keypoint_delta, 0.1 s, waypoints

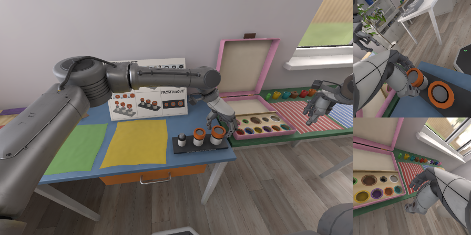R 518 342 380, 0 100 0, 60 0 80, 50, tips 13 17 134, 25 84 135, 7 84 135, -11 44 71. L 174 409 370, 0 100 0, -89 0 45, 58, tips 13 -14 134, 25 -88 136, 7 -88 136, -11 -44 69. Base. Head -8 42. Camera 1249, 0 67 74, 100 0 0

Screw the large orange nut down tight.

R499499500498500496503500504t500499500m501500500r500500500 L501499499495500459503501541t500499500i501501500m500501500r500500502 B500500500 E501500
